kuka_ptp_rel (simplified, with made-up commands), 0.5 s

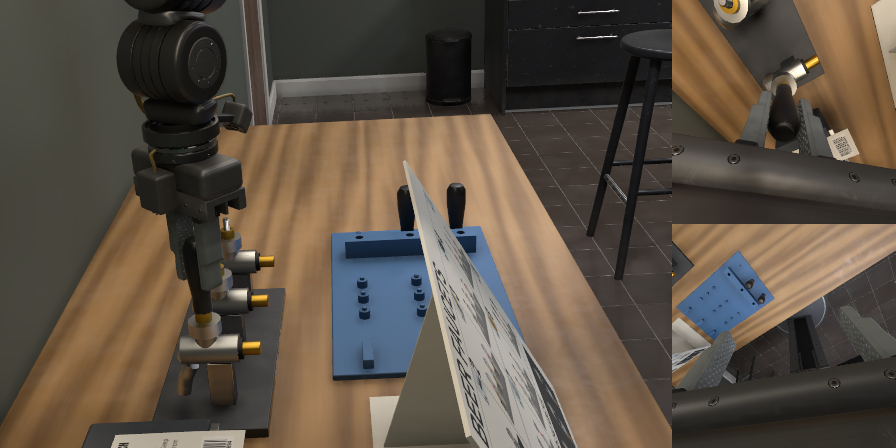R joints 150 -9 -132 96 -29 54 -157, 456 20 511, 0 0 -100, 0 -100 0, 110. L joints 93 60 -123 67 -63 13 -13, 496 609 164, 0 0 -100, -92 38 0, 27. Torso joints 904. Camera 67 1291 552, 35 -85 -40, -93 -36 -5

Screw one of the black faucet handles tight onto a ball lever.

R: PTP_REL {A1 0.02, A2 0.05, A3 0.01, A4 0.07, A5 0.00, A6 -0.04, A7 0.01}
L: PTP_REL {A1 0.07, A2 0.06, A3 -0.05, A4 0.12, A5 -0.03, A6 0.02, A7 -1.52}
L: GRIP(36.1)
